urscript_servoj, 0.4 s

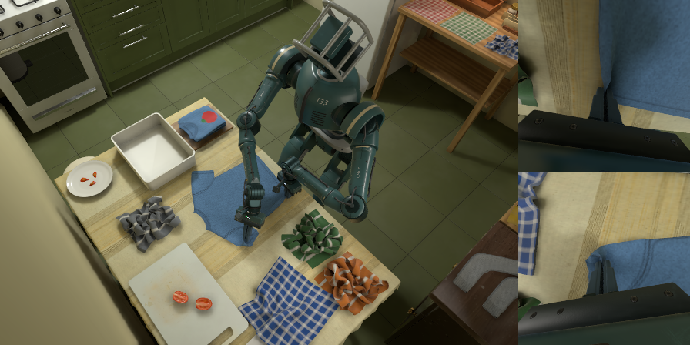R joints 69 -15 -91 44 54 -51 40, 574 178 778, 44 30 -85, 49 -87 -5, 3. L joints 65 41 -94 126 63 -86 83, 307 124 774, 0 2 -100, -7 -100 -2, 4. Torso joints 347. Base. Camera 952 732 2180, -36 -45 -82, -79 61 1
servoj([1.2051, -0.2585, -1.5800, 0.7744, 0.9495, -0.8985, 0.7011]) # right
rq_move(249) # right
servoj([1.1321, 0.7158, -1.6326, 2.1973, 1.1008, -1.5044, 1.4412]) # left
rq_move(247) # left
set_torso([0.347])
set_base([0.000, 0.000, 0.0000])

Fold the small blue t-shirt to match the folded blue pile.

servoj([1.2549, -0.1995, -1.5889, 0.8889, 0.9666, -0.9561, 0.7884]) # right
rq_move(246) # right
servoj([1.1453, 0.6915, -1.6293, 2.1983, 1.1173, -1.5392, 1.4609]) # left
rq_move(245) # left
